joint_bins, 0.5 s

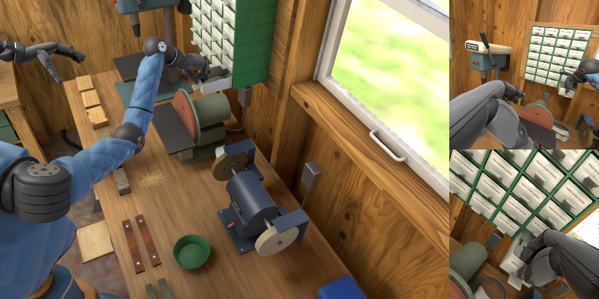R joints 62 2 -8 62 153 89 -139, 699 -320 445, 14 -14 -98, 69 -69 20, 3, tips 17 40 123, 25 61 124, 6 58 125, -13 42 60. L joints 44 23 -24 115 51 -74 56, 519 57 514, 5 -75 -66, -98 8 -16, 96, tips 17 13 122, 29 -106 124, 6 -107 125, -18 -107 121. Torso joints 657. Camera -296 -744 1239, 65 21 -73, 33 -94 3

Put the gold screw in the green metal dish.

132 127 129 129 128 132 125 0 128 128 128 128 128 128 128 128 128 128 128 128 128 128 128 128 128 128 128 255 128 128 128 128 128 128 128 128 128 128 128 128 128
